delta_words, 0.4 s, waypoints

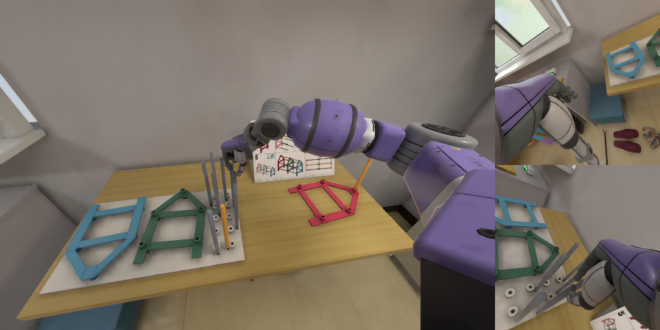R -42 349 424, -4 100 3, -79 -4 61, 11, tips 15 29 124, 15 65 125, 7 44 74, -10 40 66. L -506 226 -152, 0 100 0, 56 0 -83, 96, tips 15 12 123, 21 -106 124, 4 -106 125, -13 -107 122. Base. Head -34 38. Camera 592, 0 62 79, 100 0 0

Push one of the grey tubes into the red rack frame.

R down 18 away 1 tipaway 0 open 1i500500500m500500500r500500500 L right 0 B500500500
